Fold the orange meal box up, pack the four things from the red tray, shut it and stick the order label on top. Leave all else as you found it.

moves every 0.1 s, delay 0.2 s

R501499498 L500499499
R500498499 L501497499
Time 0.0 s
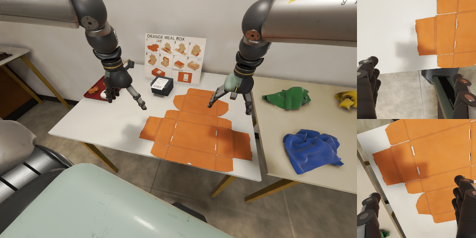C551 R557592348500600500409500541126t500425645i523574647m500574647r477574647e589503281 L453590353499600500592500460126t500576645i523426647m500426647r477426647e399497306 E524550

R500493499e498495502 L501493498e502494502
R500487498e499489501 L501487498e501487502
R501482498e500483501 L500481498e501482502
R501478498e499480501 L500477498e502478501
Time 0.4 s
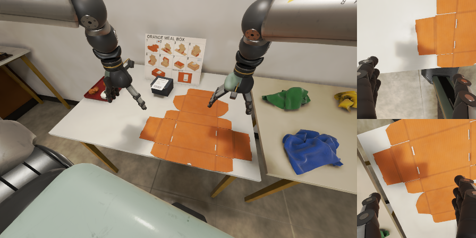C551 R557592348500600500409500541126t500425645i523574647m500574647r477574647e589503281 L453590352500600499592500460126t500576645i523426647m500426647r477426647e399497305 E524550

R501473499e497477500 L501472499e502476500
R500473499e497478500 L501473499e503477500
R500478498e498481501 L500478499e502479501
R500479498e499481502 L500479499e502479502
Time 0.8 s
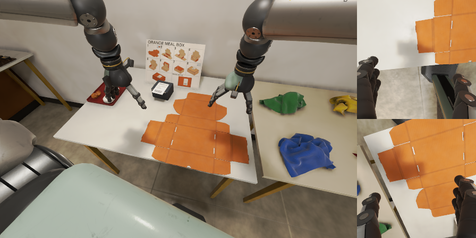C551 R557590348500600500409500541126t500425645i523574647m500574647r477574647e588502281 L453588353500600500592500460126t500576645i523426647m500426647r477426647e399497305 E524550

R501479498e499480502 L500478499e502479502
R501478498e499480501 L501478498e502479502
R501479498e499481502 L501480498e502480502
R500479499e498481502 L500479498e502479502
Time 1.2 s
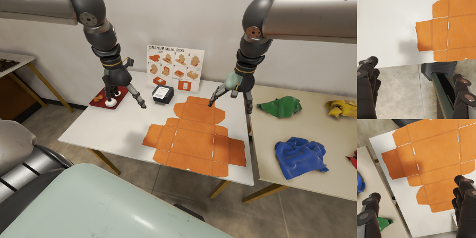C551 R557590348500600500409500541126t500425645i523574647m500574647r477574647e589502280 L453588353500600499592500460126t500576645i523426647m500426647r477426647e399497305 E524550

R500479499e498481502 L500479498e501479502
R500479498e498480502 L501478498e502479502
R501479498e499480501 L501478498e502479502
R501478498e499480501 L500477499e502478502
